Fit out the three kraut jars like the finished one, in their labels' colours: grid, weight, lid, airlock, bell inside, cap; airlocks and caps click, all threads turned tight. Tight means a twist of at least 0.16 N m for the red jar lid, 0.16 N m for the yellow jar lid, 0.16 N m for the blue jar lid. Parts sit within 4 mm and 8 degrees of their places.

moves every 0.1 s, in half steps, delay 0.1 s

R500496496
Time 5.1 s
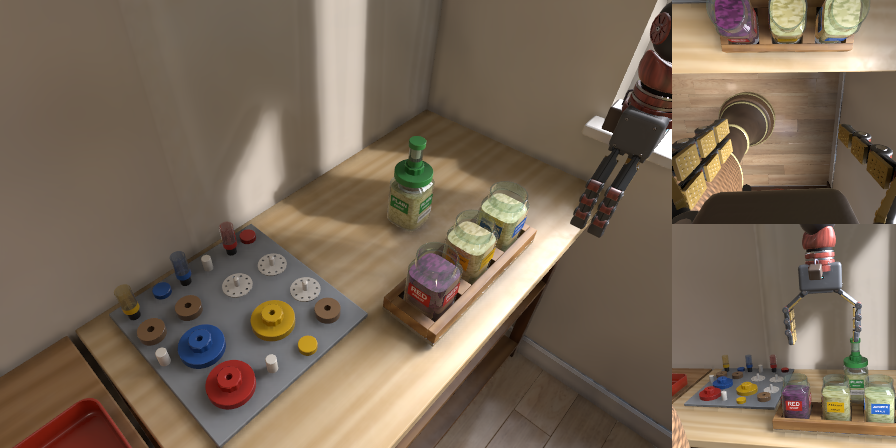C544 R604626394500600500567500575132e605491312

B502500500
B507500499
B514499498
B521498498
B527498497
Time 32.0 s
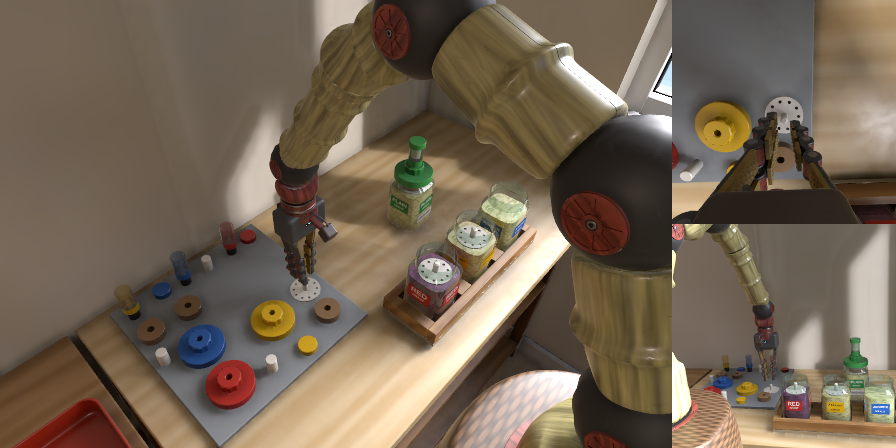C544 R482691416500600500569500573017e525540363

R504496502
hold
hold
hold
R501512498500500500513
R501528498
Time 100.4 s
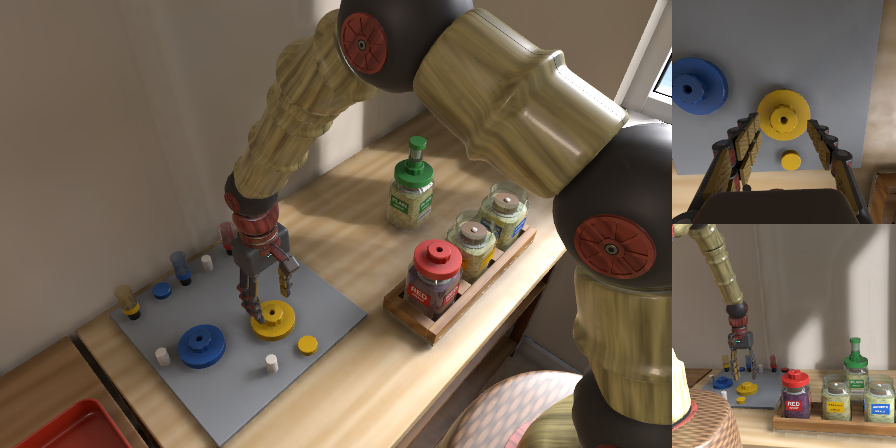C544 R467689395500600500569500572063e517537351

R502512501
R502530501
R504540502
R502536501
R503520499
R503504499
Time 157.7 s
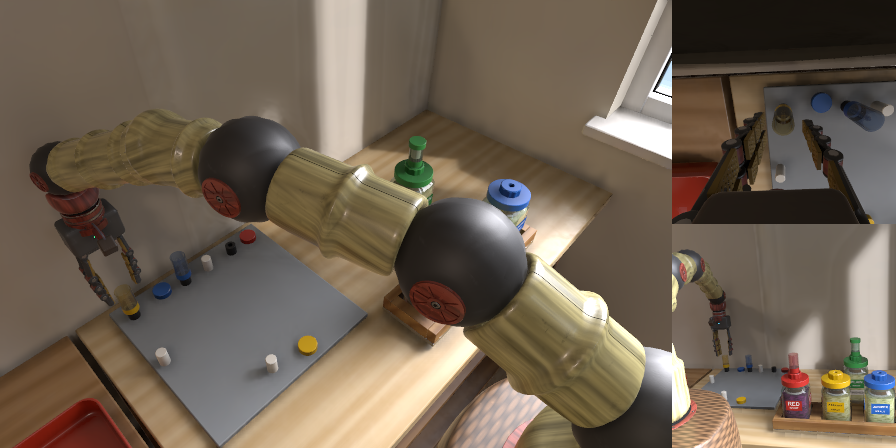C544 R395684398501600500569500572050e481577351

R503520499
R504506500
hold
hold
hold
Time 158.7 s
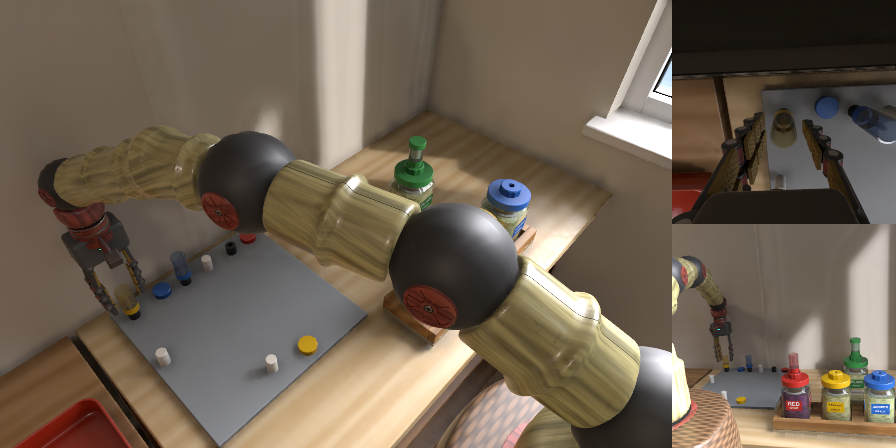C544 R394689398501600500569500572050e481579351

hold
hold
hold
hold
hold
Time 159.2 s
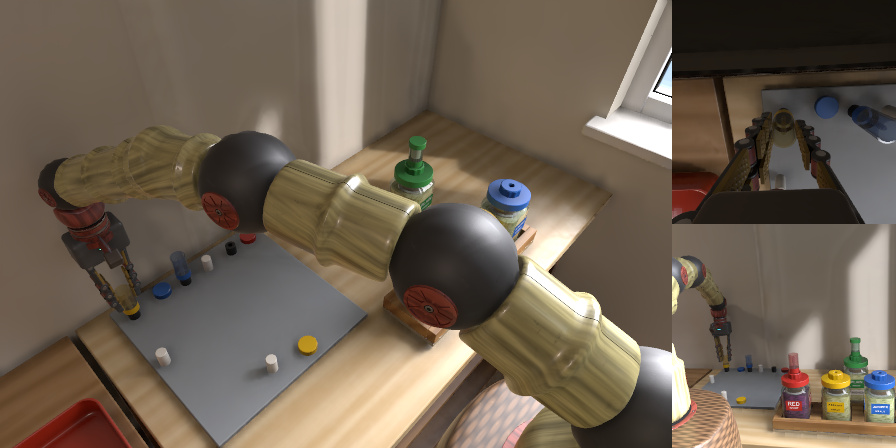C544 R394689398501600500569500572030e481579351

R504494500
R504488500
R504478500
R505460498
R509446499
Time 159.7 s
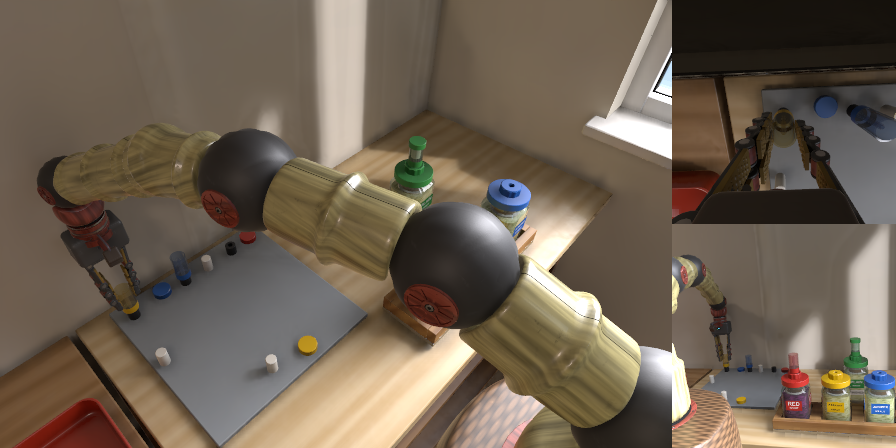C544 R395687398501600500569500572030e481576351

R527434503
R553430509
R585430514
R611436519500500500500
R625444523
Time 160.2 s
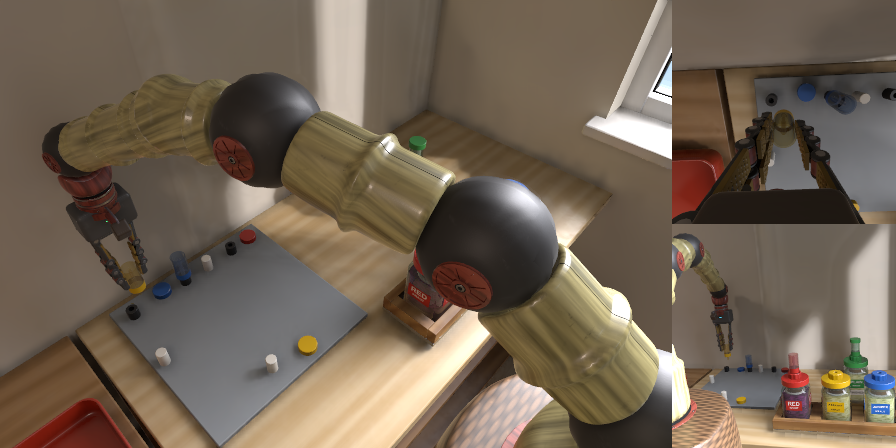C544 R408670401499600500569500572030e494553350

R628450522
R628458522
R627462523
R629464524
R631464523
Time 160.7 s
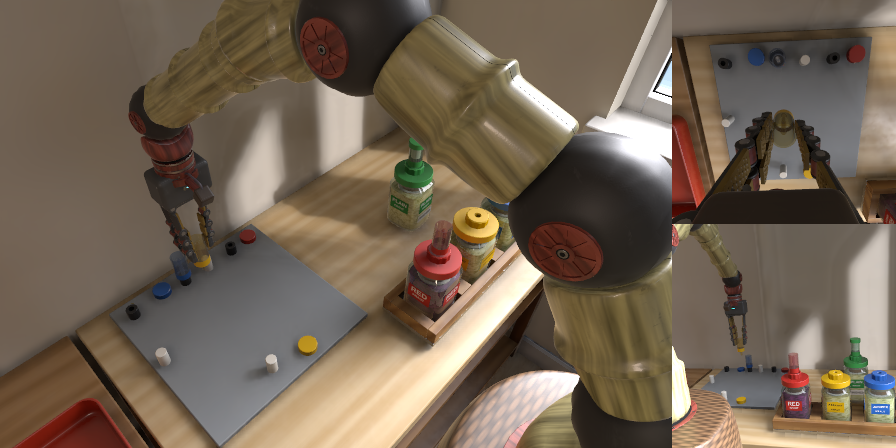C544 R442659407499600501569500572030e516532349

R633466524
R633470524
R633472524
R631472525
R631472525
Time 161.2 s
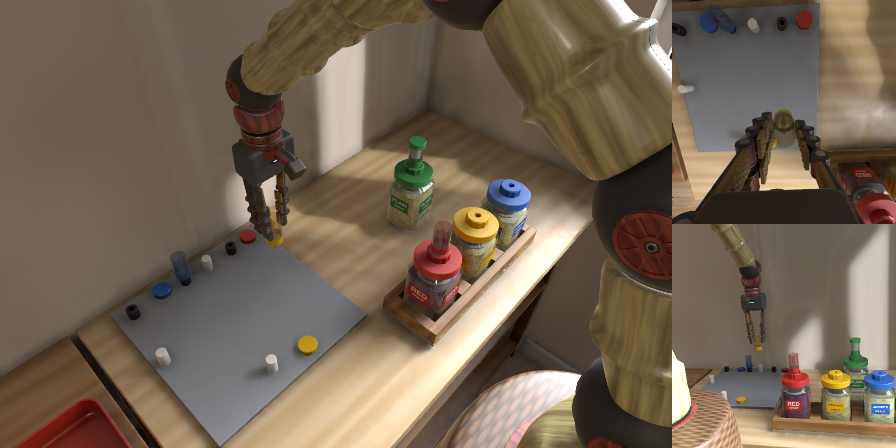C544 R474651413499600501569500572030e532521347

R633474524499500497500
R633478524
R633478524
R633480524
R633482524
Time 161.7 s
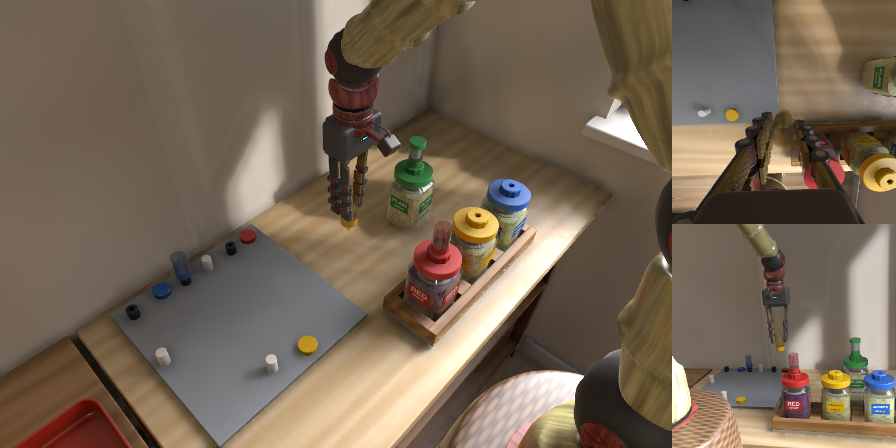C544 R509645419499600500569501573030e551514344

R633484524
R632484526
R633488524
R633492524
R625500523
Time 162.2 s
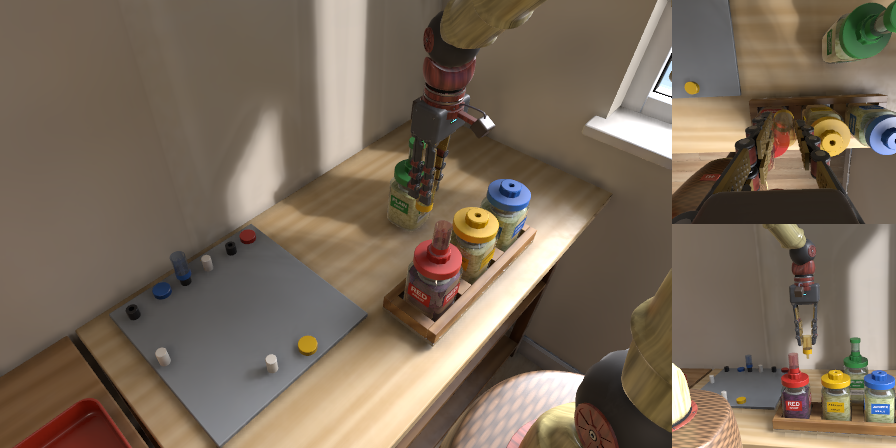C544 R549642426499600500569501573030e567510343

R611506519
R577514513
R543518507
R517512501
hold
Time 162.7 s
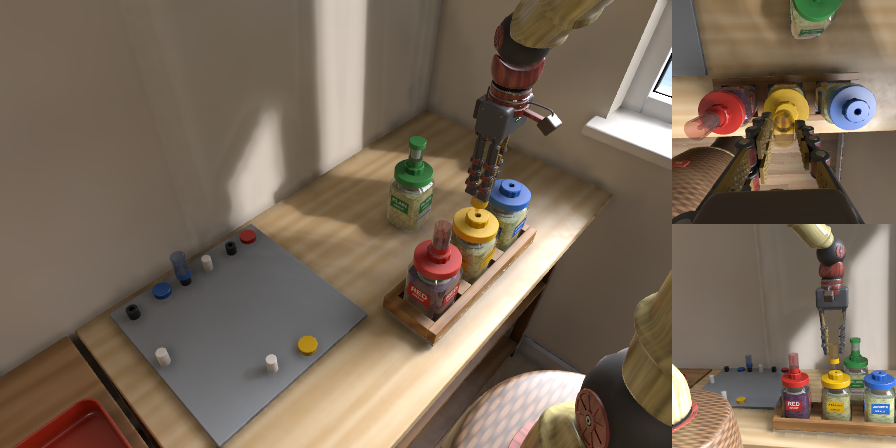C544 R570645431499600500569501572030e573512347

hold
hold
hold
hold
R500496496
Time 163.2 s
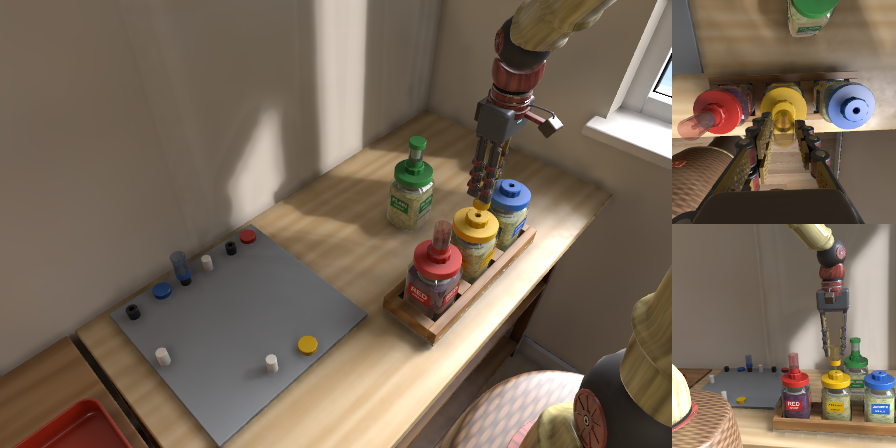C544 R570645431500600500569500573030e573512347

R498496495
hold
hold
hold
R501500498
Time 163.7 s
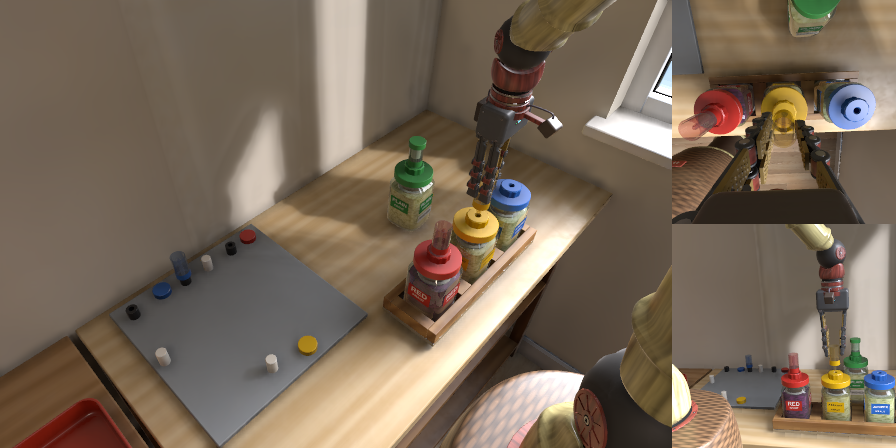C544 R570645430500600500569500573030e573512347

R501502498
R501506498
R501506498
R499506497
R500506496
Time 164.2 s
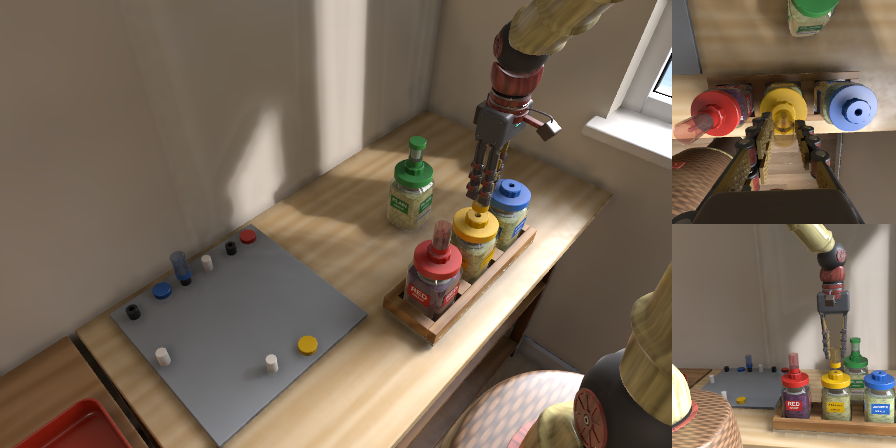C544 R570647431500600500569500572030e573513348

R500508496
R502508496
R501508498
R499508497
R499508497
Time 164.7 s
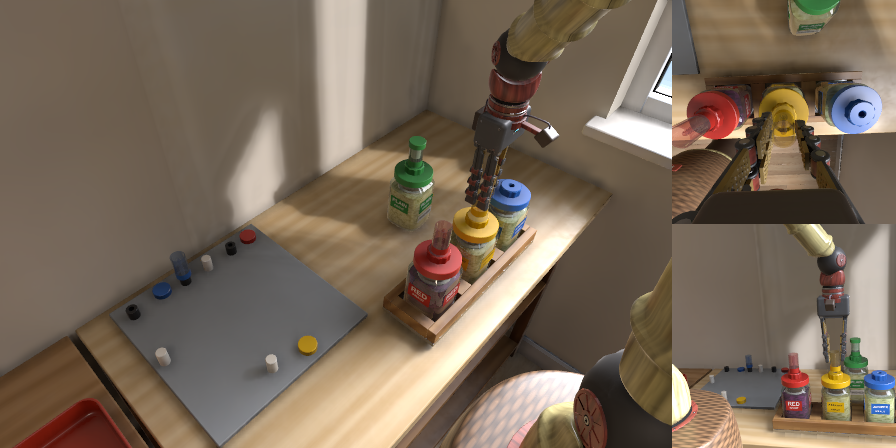C544 R570651431500600500569500572030e573514350

R501508498
R502506496
R502510496
R502514496
R501518498
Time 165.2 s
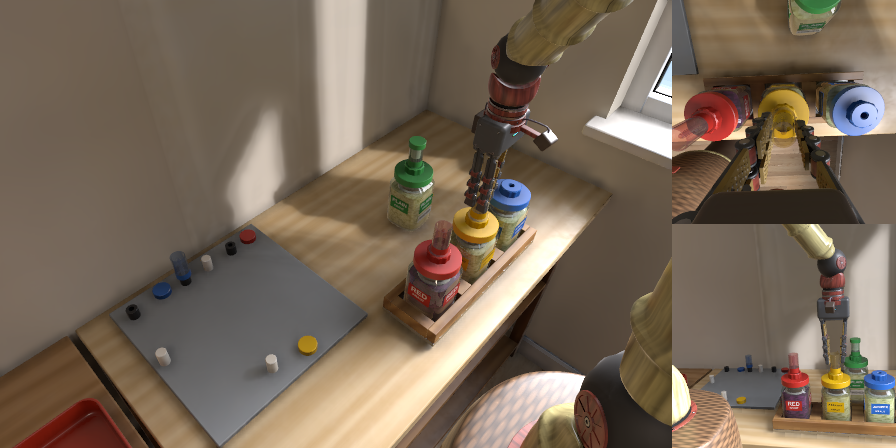C544 R570652431500600500569500573030e573515351

R501520498
R501520498
R501518498
R501512498
R501508498
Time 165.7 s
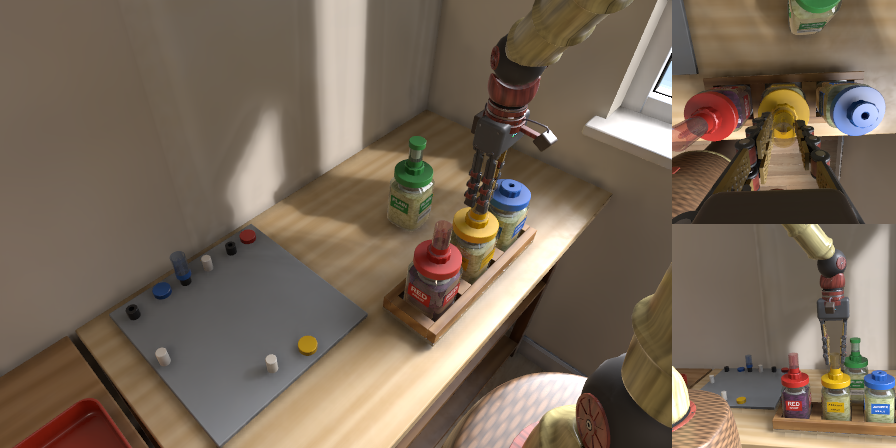C544 R570652431500600500569500573030e573515351

R501502498
R501498498
R501496498
hold
hold
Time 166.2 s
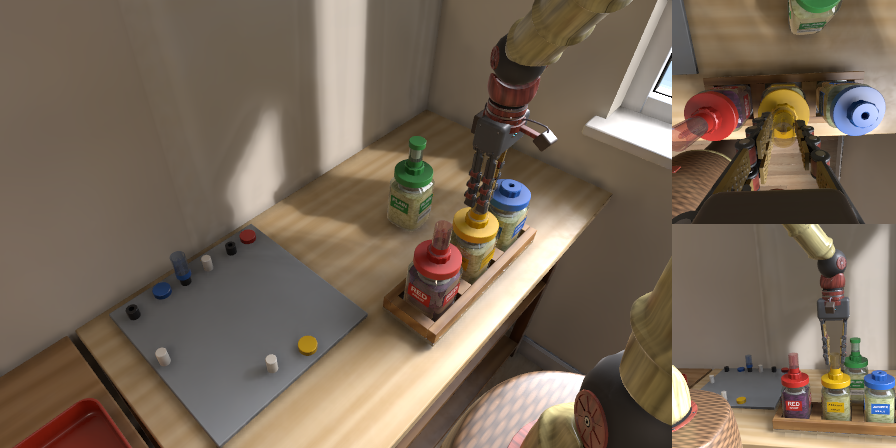C544 R570652431500600500569500573030e573515351

R500496496
hold
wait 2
R502496496500500500520
hold
hold
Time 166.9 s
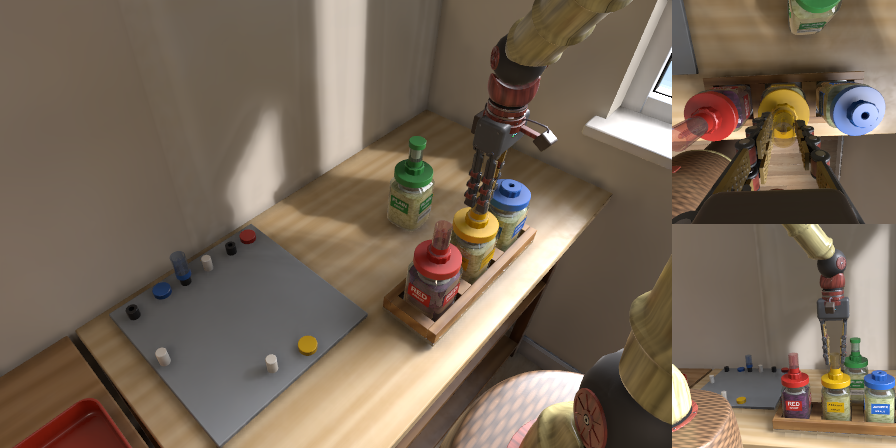C544 R570652431500600500569500573031e573515350

hold
hold
hold
R499496497
R499486497
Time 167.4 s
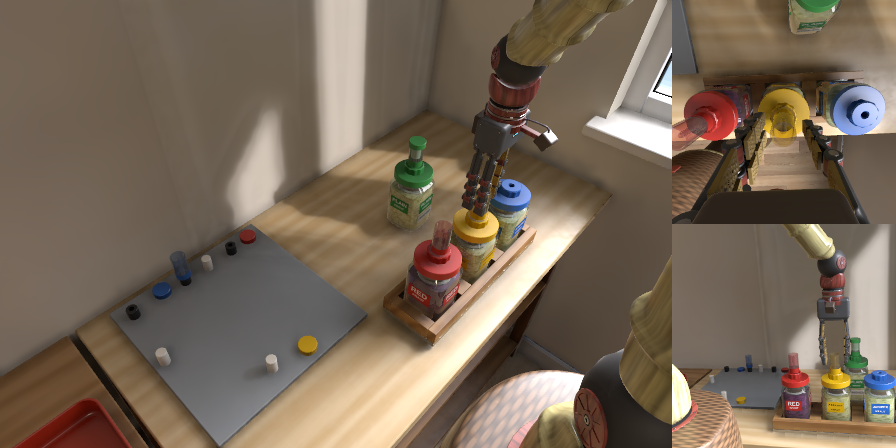C544 R570652431500600500569500573050e573515350

R499474497
R501456498
R497444497
R480444496
R457458495
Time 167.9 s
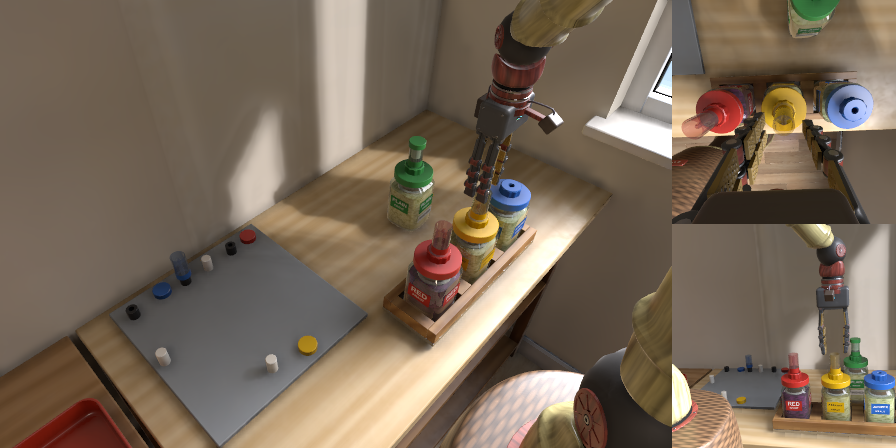C544 R569642431500600500569500572050e573512346

R425484492
R395506492
R380520490
R378528490
R379534488
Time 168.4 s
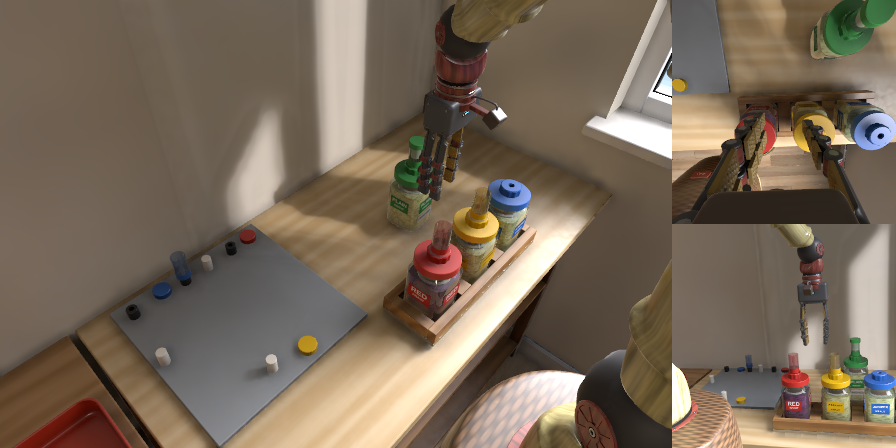C544 R544642429501600500569500572050e565511345

R381536489
R381538489
R380538490
R378538492
R378538490
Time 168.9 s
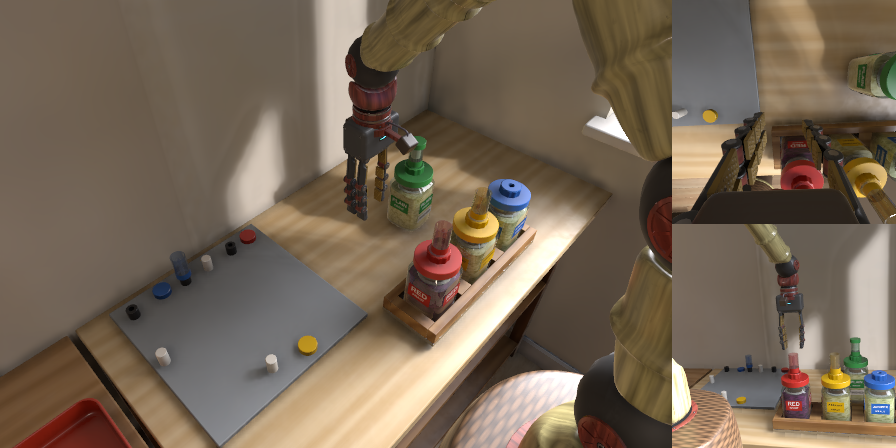C544 R508654427501600500569500572050e546520353

R380540490
R380538490
R380536490
R378536490
R378534492
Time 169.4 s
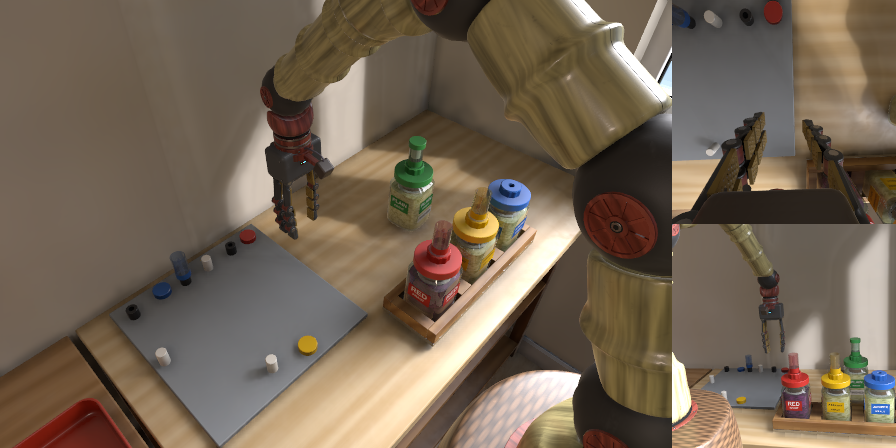C544 R475665425501600499569500572050e527532359

R378532492
R379530492
R379528492
R378524492
R377520493
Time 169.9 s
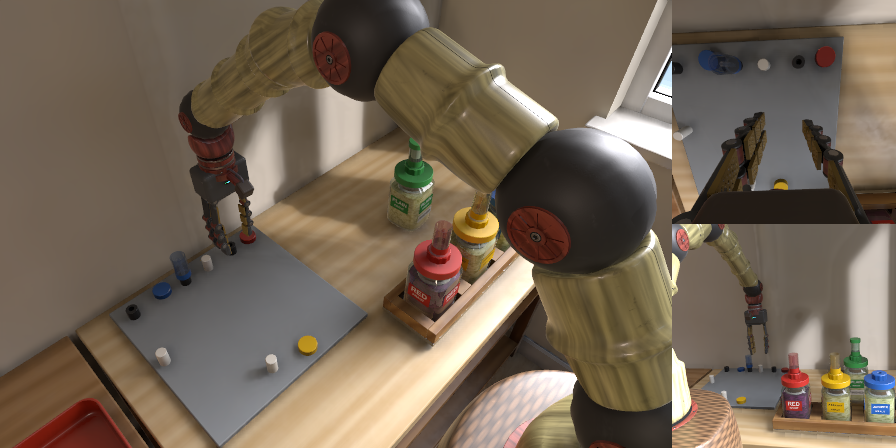C544 R441674422501600499569500572050e507549361

R385514495
R398510494
R428502496
R458498497
R485496500
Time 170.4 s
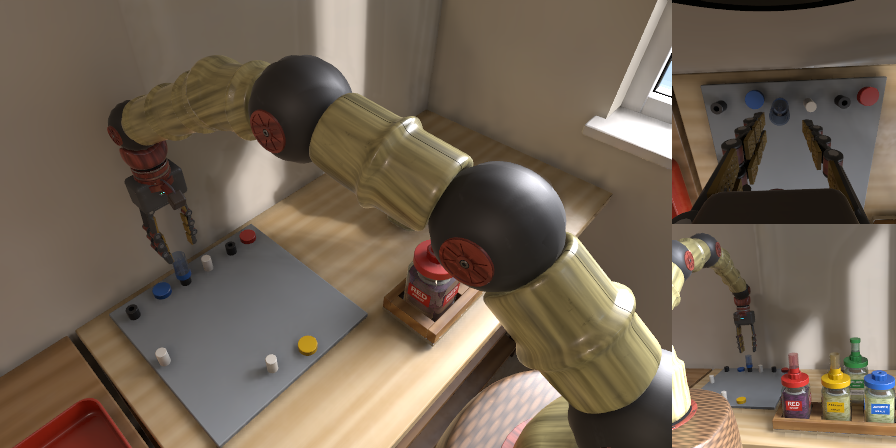C544 R416677421501600500569500572050e494565361

R499496502
hold
hold
hold
hold
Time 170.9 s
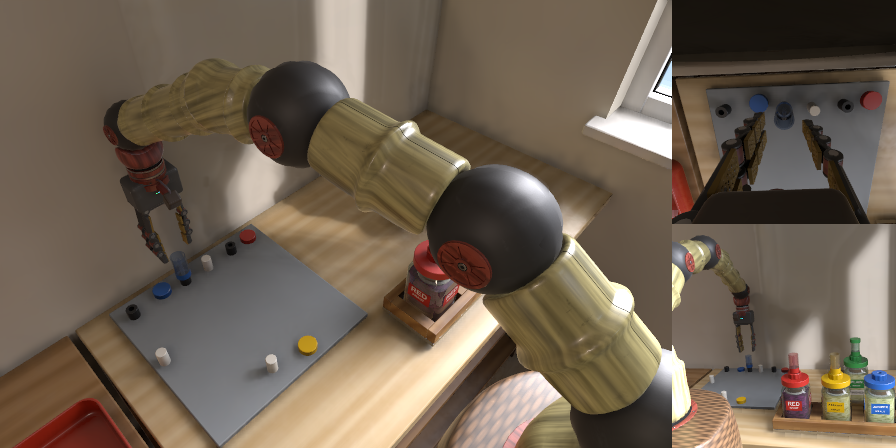C544 R416677421500600500569500573050e494565362

hold
R506496502
hold
hold
hold
R503512497
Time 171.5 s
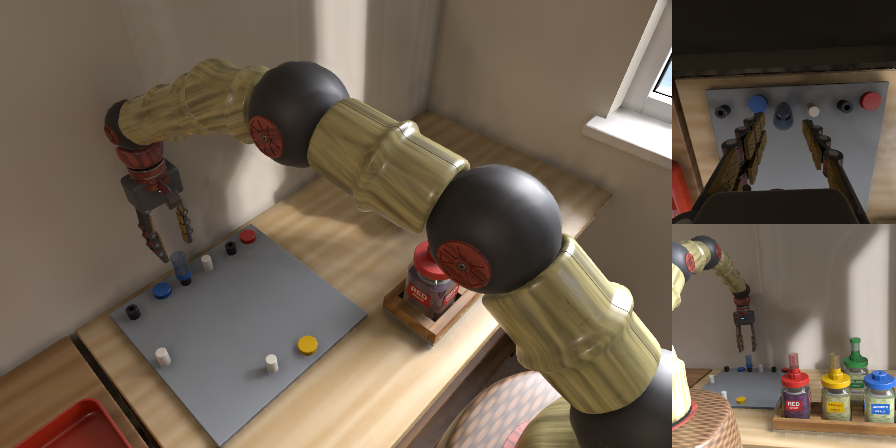C544 R416677421500600500569500572050e494565362

R503530497
R505544498
R504546500
R504536500
R504522500
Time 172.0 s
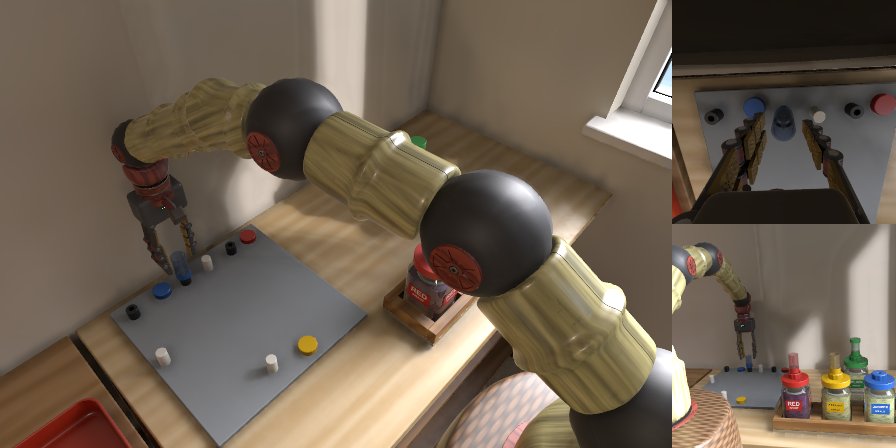C544 R416688421500600500569500572050e492571363

R503506499
R503498499
hold
hold
R504496500500500500470
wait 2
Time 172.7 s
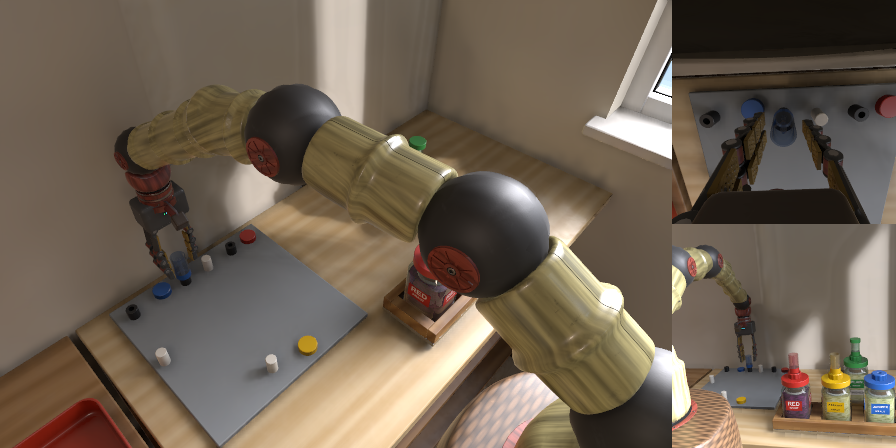C544 R416689421500600500569500573050e492572363

R503496499
hold
hold
hold
hold
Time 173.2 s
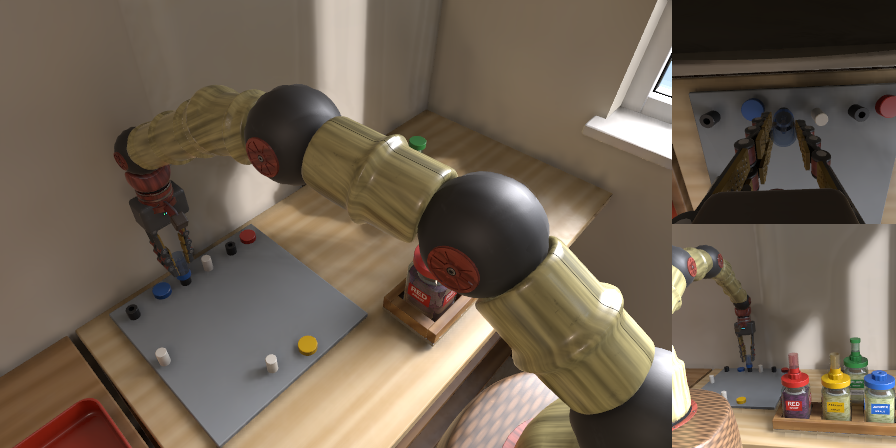C544 R416689421500600500569500573031e492572363

hold
hold
hold
R504488500
R504478500
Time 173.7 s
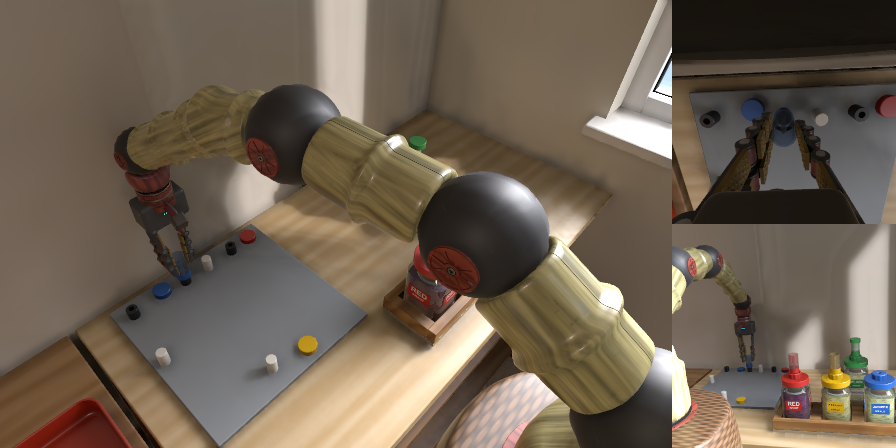C544 R416689421500600500569500573030e492572363

R502460501
R506446501
R527436503
R555432508
R587432515
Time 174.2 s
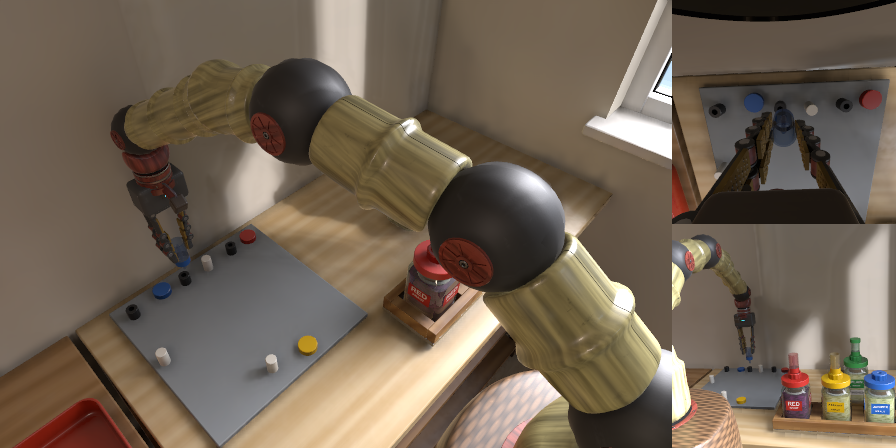C544 R419677422500600500569500573030e495564362

R611436519
R625444523
R627450523
R630458522
R629462524
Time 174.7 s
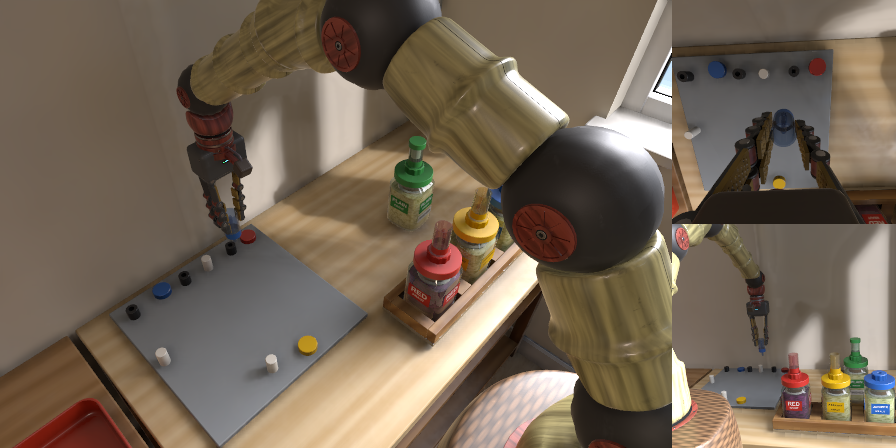C544 R450662427499600500569501573030e513542361

R631464523
R631464523
R633466524
R633470524
R633472524
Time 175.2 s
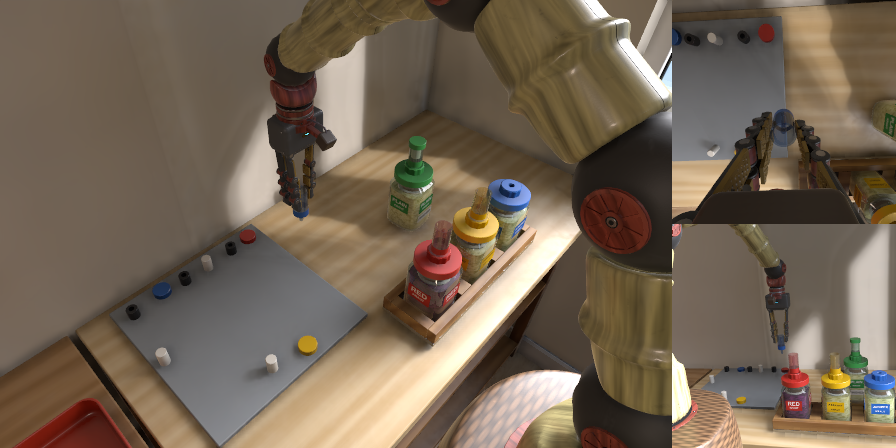C544 R485653434499600500569501573030e533528359

R631472523
R631474523
R631476523
R633476524
R633478524
